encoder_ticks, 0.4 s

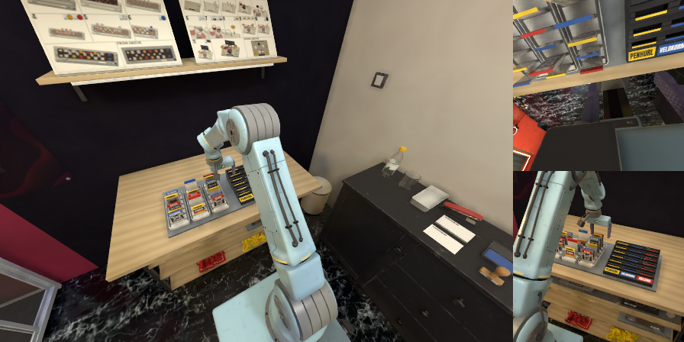R joints 3 36 10 92 -24 60 -5, 611 39 204, 3 0 -100, 0 -100 0, 72. Torso joints 583. Base. Camera 15 146 739, 67 -35 -65, -46 -89 0
2077,2455,2164,3096,1773,2729,1986,72,583,0,0,2048

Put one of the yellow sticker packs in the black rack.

2017,2561,2146,2910,1751,2744,2018,72,583,0,0,2048
